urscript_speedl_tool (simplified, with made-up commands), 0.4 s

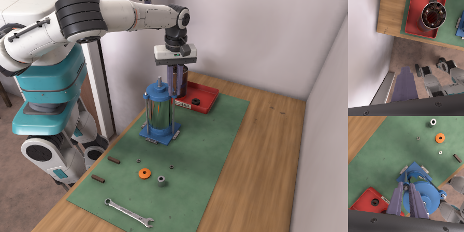R 14 513 731, 0 100 0, -99 0 -17, 15. L -104 435 1139, 0 100 0, -9 0 -100, 0. Base. Camera 737, 2 65 76, 100 -2 0

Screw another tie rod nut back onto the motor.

right: speedl(in_tool([0.000, 0.001, -0.027, 0.00, 0.00, 0.00]), a=5)
right: rq_move(203)
left: speedl(in_tool([0.000, 0.000, 0.000, 0.00, 0.00, 0.00]), a=5)
left: rq_move(255)
set_base([0.000, 0.000, 0.000])
